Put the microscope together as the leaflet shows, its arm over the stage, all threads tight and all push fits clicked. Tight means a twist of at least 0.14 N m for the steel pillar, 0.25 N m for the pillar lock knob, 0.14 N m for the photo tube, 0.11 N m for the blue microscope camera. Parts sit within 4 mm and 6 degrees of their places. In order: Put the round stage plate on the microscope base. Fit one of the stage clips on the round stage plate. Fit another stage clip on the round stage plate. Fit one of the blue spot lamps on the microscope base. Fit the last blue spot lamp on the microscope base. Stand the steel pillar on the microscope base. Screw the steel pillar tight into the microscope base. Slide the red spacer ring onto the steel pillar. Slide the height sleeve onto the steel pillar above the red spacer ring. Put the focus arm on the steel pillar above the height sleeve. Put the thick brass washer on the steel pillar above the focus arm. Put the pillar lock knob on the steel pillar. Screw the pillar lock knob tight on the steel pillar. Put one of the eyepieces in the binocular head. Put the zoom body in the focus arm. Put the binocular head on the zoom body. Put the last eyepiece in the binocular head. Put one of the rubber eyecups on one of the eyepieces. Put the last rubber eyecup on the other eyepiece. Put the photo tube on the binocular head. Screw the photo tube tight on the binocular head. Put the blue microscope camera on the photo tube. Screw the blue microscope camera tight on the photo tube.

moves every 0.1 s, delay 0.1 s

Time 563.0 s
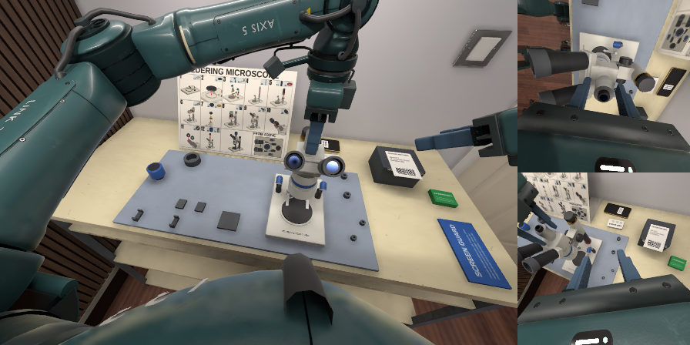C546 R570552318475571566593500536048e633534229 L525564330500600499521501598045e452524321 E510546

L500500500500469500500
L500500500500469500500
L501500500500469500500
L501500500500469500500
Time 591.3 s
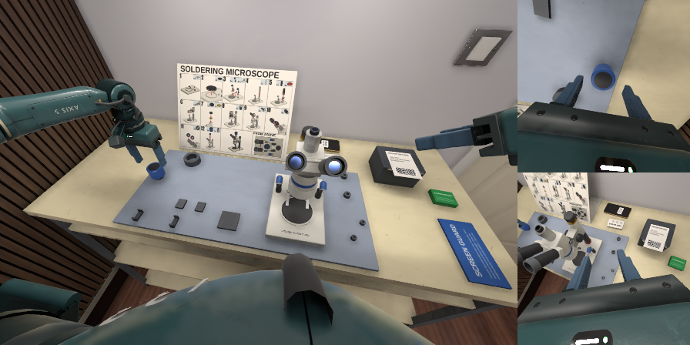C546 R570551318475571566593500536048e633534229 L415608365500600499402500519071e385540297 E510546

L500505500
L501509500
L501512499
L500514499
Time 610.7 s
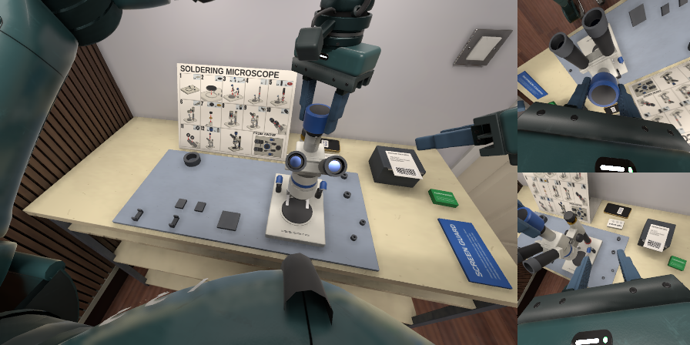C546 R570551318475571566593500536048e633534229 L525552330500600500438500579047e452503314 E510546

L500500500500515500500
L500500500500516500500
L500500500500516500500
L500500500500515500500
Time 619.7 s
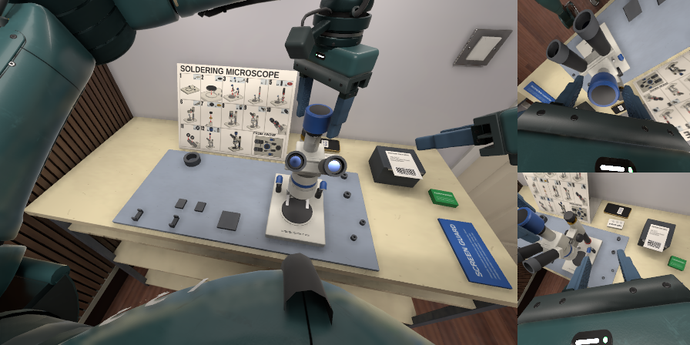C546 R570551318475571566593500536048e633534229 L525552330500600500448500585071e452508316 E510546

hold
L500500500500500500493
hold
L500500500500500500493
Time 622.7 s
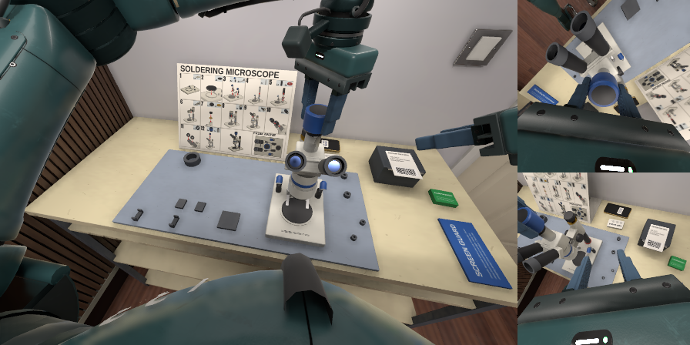C546 R570551318475571566593500536048e633534229 L525552330500600500457500590047e452509316 E510546

L500500500500539500500
L500500500500539500500
L500500500500540500500
L500500500500540500500
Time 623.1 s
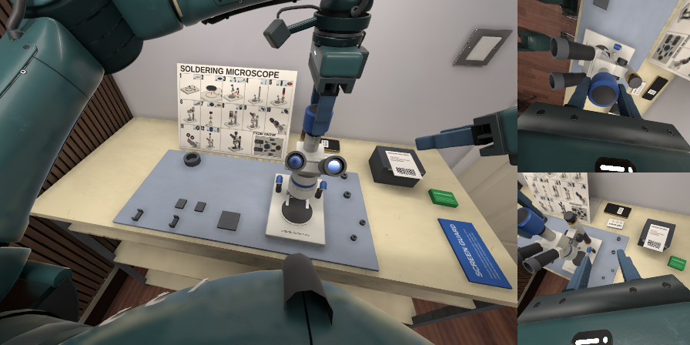C546 R570551318475571566593500536048e633534229 L525552330500600500514500599047e452512318 E510546

L500500500500540500500
L500500500500540501500
L500500500500539501500
L500500500500539500500
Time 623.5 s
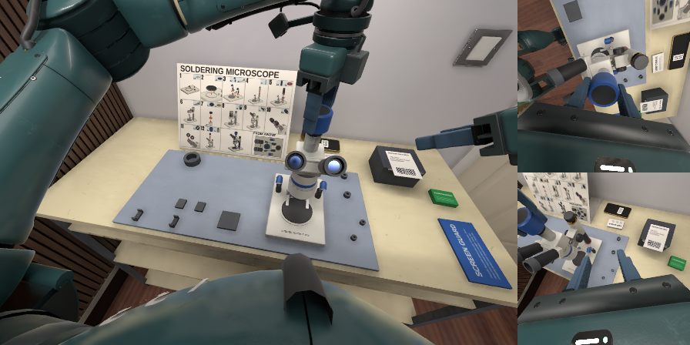C546 R570551318475571566593500536048e633534229 L525552330499600500568500574047e453514319 E510546

L500500500500540500500
L500500500500540500500
L500500500500540500500
L500500500500540500500
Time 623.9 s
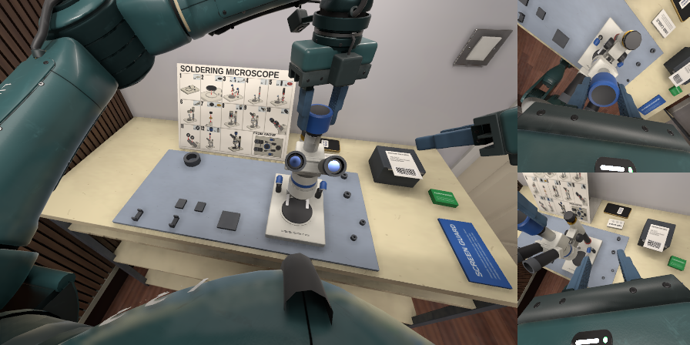C546 R570551318475571566593500536048e633534229 L525552331500600501597500523047e453517319 E510546

L501500500500540500500
L501500500500540500500
L500500500500540500500
L500500500500539500500
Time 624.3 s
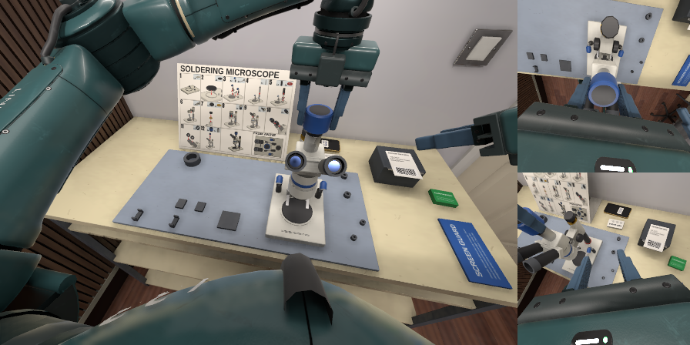C546 R570551318475571566593500536048e633534229 L525552331500600501593500464047e454519320 E510546

L500500500500540500500
L500500500500540500500
L500500500500531500500
L500500500500515500500
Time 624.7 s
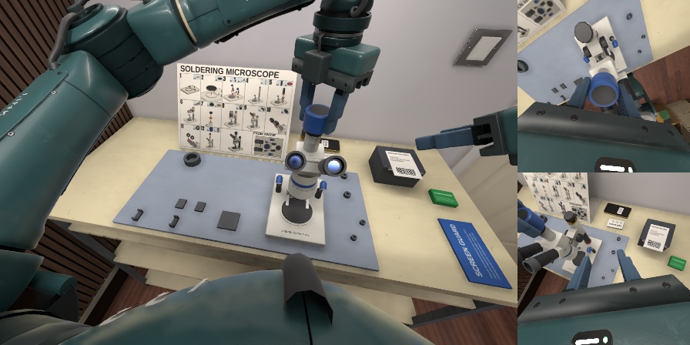C546 R570551318475571566593500536048e633534229 L525552331500600501558501419047e454521320 E510546

hold
hold
L500500500500500500524
hold
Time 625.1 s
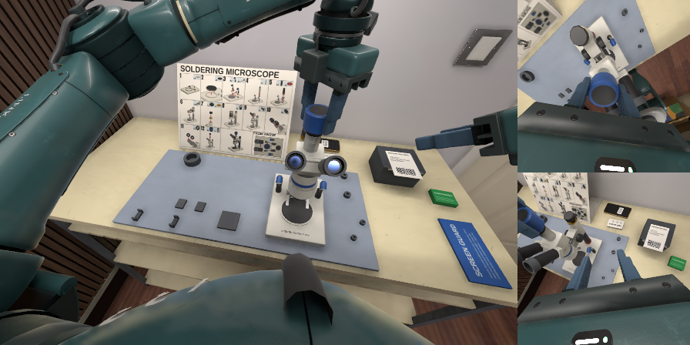C546 R570551318475571566593500536048e633534229 L525552331500600501552501414048e454521320 E510546

hold
hold
hold
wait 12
L500500500500493500500
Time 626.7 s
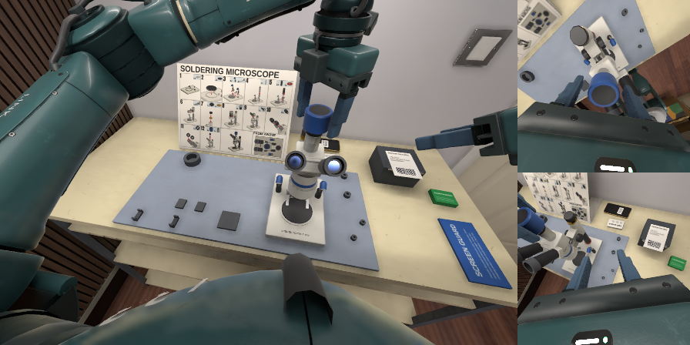C546 R570551318475571566593500536048e633534229 L525552331500600501552501414071e454521320 E510546

L500500500500481500500
L500500500500472500500
L500500500500469500500
L500500500500469500500
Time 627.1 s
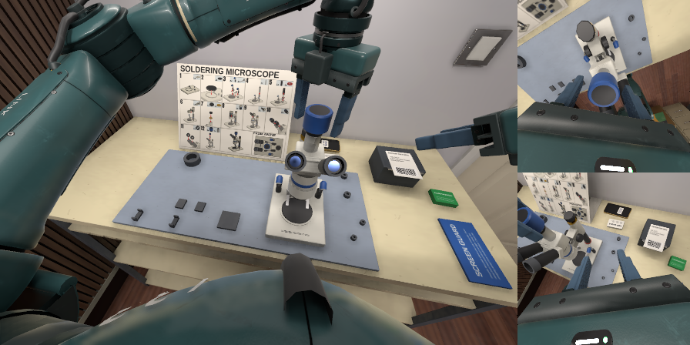C546 R570551318475571566593500536048e633534229 L525552331500600501571501430071e454520320 E510546

L500500500500469499500
L500500500500469499500
L500500500500470500500
L500500499500470500500
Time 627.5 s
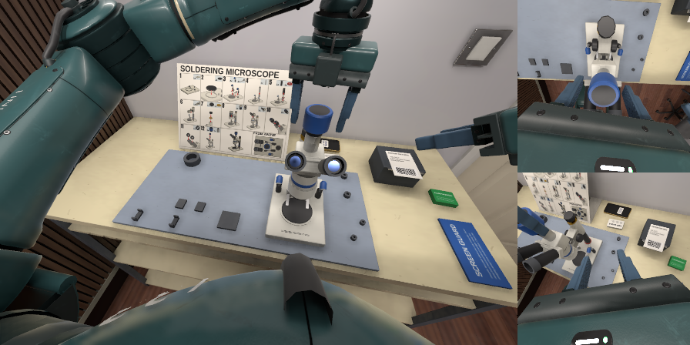C546 R570551318475571566593500536048e633534229 L525552331500600501595500469071e454519320 E510546

L500500499500469500500
L500500500500469500500
L500500500500469500500
L501500500500469500500
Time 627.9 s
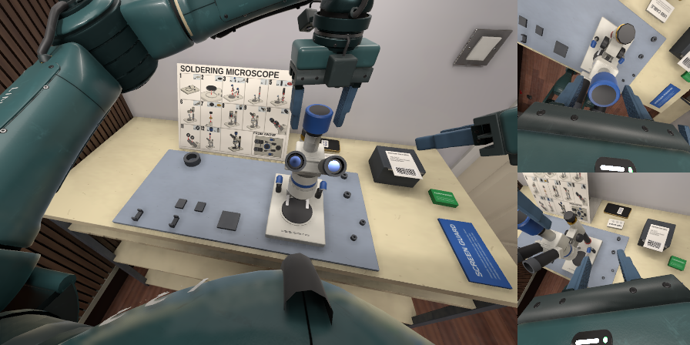C546 R570551318475571566593500536048e633534229 L525552331500600501599500515071e454518320 E510546

L500500500500469500500
L500500500500470499500
L500500501500470499500
L500500500500469500500
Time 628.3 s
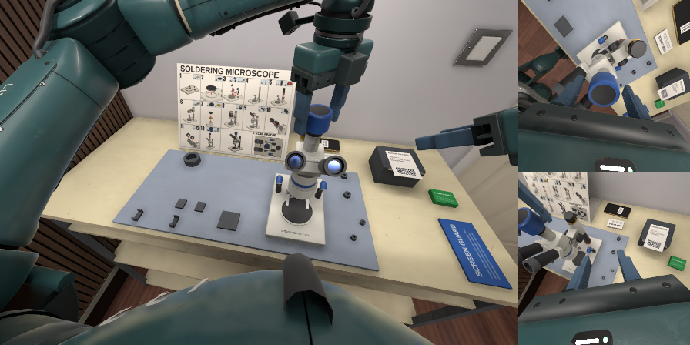C546 R570551318475571566593500536048e633534229 L525552330500600501582500558071e453517319 E510546

L500500500500469500500
L500500500500469500500
L500499500500469500500
L500499500500469500500
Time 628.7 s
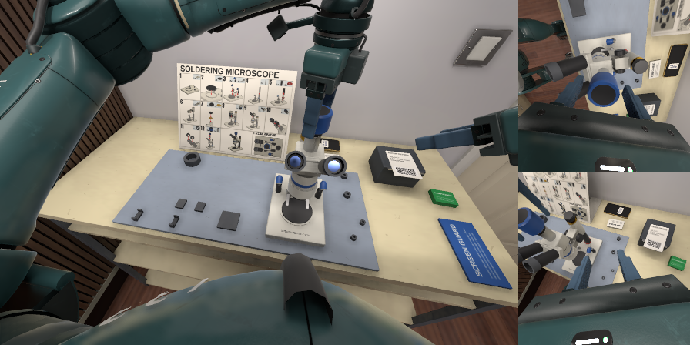C546 R570551318475571566593500536048e633534229 L525552330500600500547500588071e453515319 E510546

L500500500500469500500
L500501500500469499500
L500500500500470499500
L500500500500470500500
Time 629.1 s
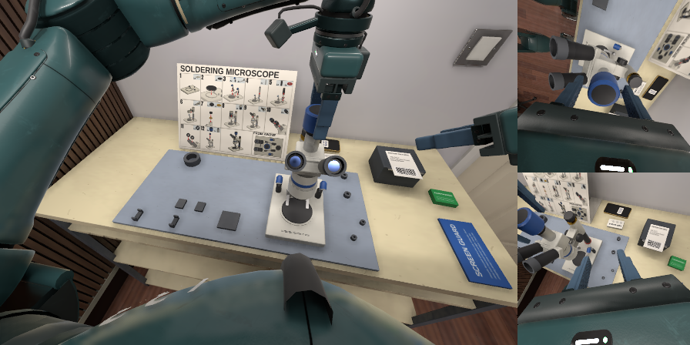C546 R570551318475571566593500536048e633534229 L525552330500600500502500600071e453514318 E510546

L500500500500469500500
L500500500500469500500
L499500500500476500500
L500500500500489500500
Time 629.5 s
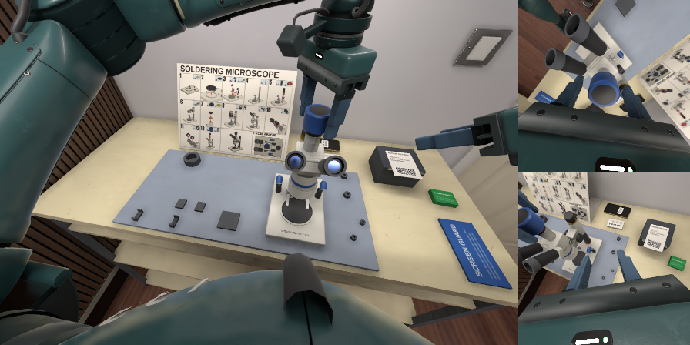C546 R570551318475571566593500536048e633534229 L525552330500600500457500590071e453512318 E510546

hold
L500500499500500500500
hold
hold
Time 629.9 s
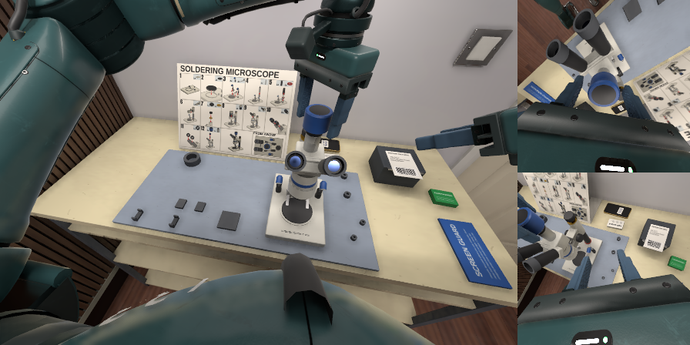C546 R570551318475571566593500536048e633534229 L525552330500600500448500586071e453512318 E510546

hold
hold
L500500501500500500493
hold
L500500500500500500493
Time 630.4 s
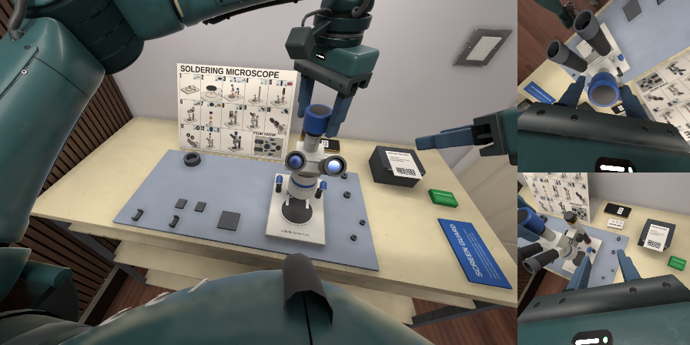C546 R570551318475571566593500536048e633534229 L525552330500600500448500586064e452512318 E510546

hold
L500500500500500500493
L500500500
L500500500500500500493
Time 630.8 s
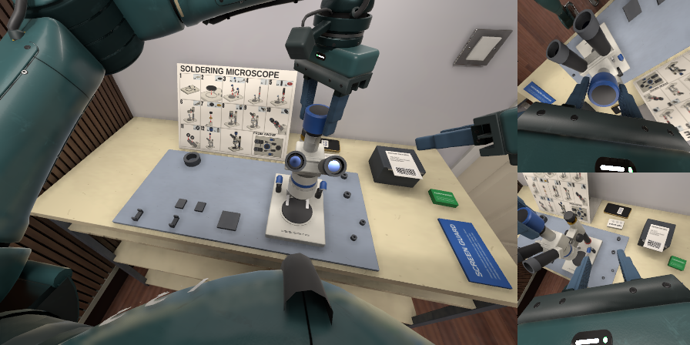C546 R570551318475571566593500536048e633534229 L525552330500600500448500586051e452512318 E510546

hold
L500500500500500500493
hold
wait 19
L500500500500509500500
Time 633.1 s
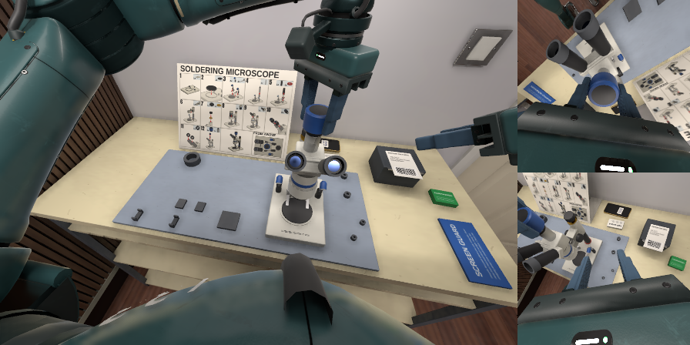C546 R570551318475571566593500536048e633534229 L525552330500600500448500586047e452512318 E510546

L500500500500525500500
L500500500500536500500
L500500500500539500500
L500500500500540500500
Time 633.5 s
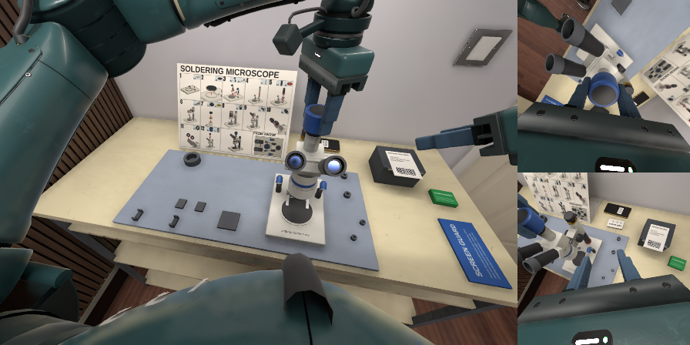C546 R570551318475571566593500536048e633534229 L525552330500600500478500597047e453513318 E510546

L500500500500540500500
L500500500500540500500
L500500500500540500500
L500500500500540500500
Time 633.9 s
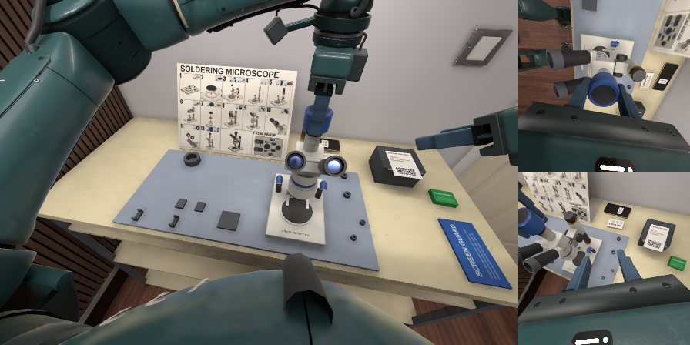C546 R570551318475571566593500536048e633534229 L525552330500600500536500593047e453516319 E510546

L500500500500540500500
L500500500500539500500
L500500500500539500500
L500500500500540500500
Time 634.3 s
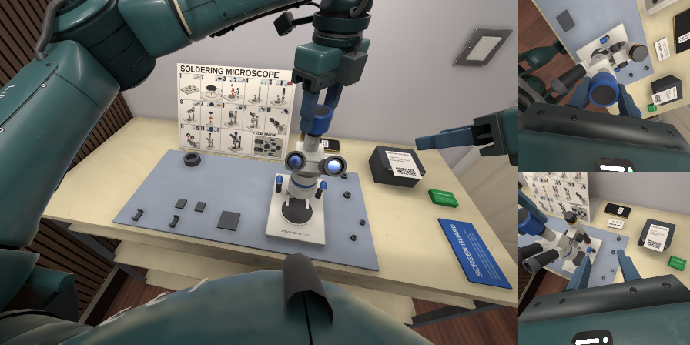C546 R570551318475571566593500536048e633534229 L525552330500600501582500557047e453518320 E510546

L500500500500540500500
L500500500500540500500
L500500500500540500500
L500500500500540500500
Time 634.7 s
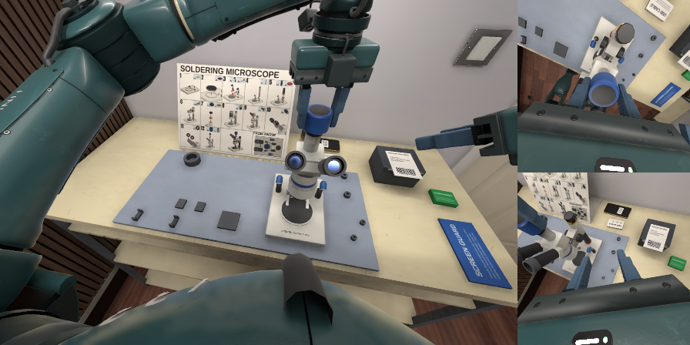C546 R570551318475571566593500536048e633534229 L525552331500600501600500500047e454520320 E510546

L500500500500540500500
L500500500500540500500
L500500500500539500500
L500500500500539500500
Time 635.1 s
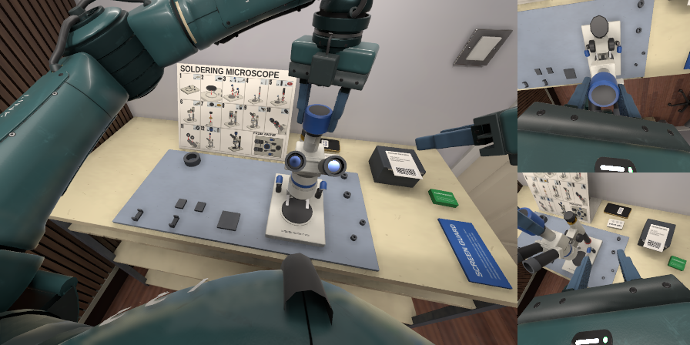C546 R570551318475571566593500536048e633534229 L525552331500600501583500444047e454521320 E510546

L500500500500531500500
L500500500500516500500
hold
hold
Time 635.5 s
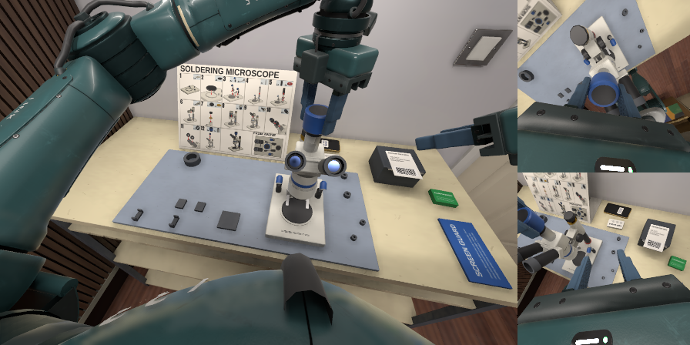C546 R570551318475571566593500536048e633534229 L525552331500600501552500414047e455522321 E510546

L500500500500500500524
hold
hold
hold
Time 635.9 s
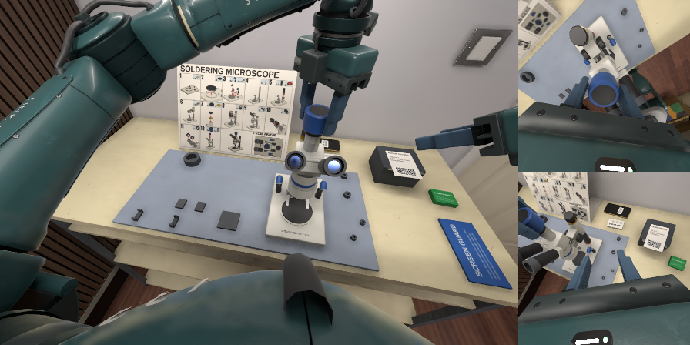C546 R570551318475571566593500536048e633534229 L525552331500600501551501414058e455522321 E510546

hold
hold
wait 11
L500500500500493500500
L500500500500481500500
